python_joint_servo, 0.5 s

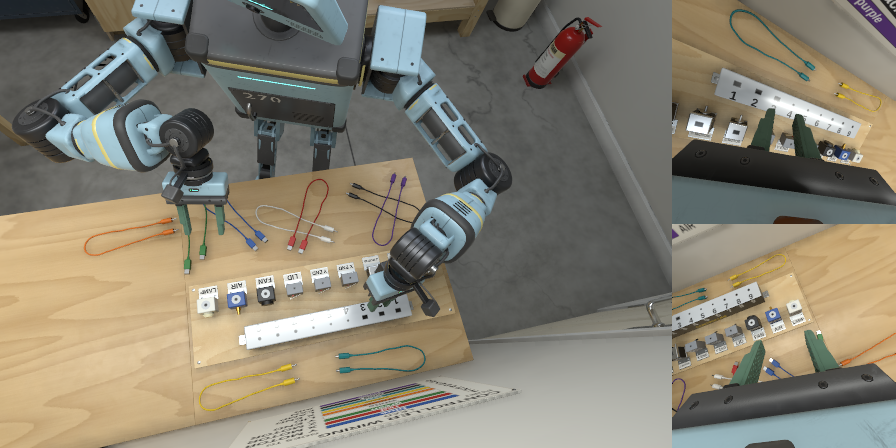R joints 109 33 -70 125 64 -102 74, 475 -101 1112, 56 7 -82, 16 -99 3, 56. L joints 92 50 -55 99 72 -93 71, 570 291 1040, 32 -11 -94, 45 -86 25, 26. Torso joints 454. Base. Camera 690 139 1847, -34 4 -94, -12 99 9
right.servo_j([1.897, 0.573, -1.216, 2.175, 1.124, -1.772, 1.297])
right.gripper.move(0.056)
left.servo_j([1.599, 0.872, -0.965, 1.728, 1.256, -1.622, 1.241])
left.gripper.move(0.026)
torso.move(0.454)
base.move(0.000, 0.000, 0.000)

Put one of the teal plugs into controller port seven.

right.servo_j([2.197, 0.200, -1.494, 2.000, 1.188, -1.735, 1.730])
left.servo_j([1.602, 0.721, -0.981, 1.338, 1.175, -1.656, 1.701])
left.gripper.move(0.022)
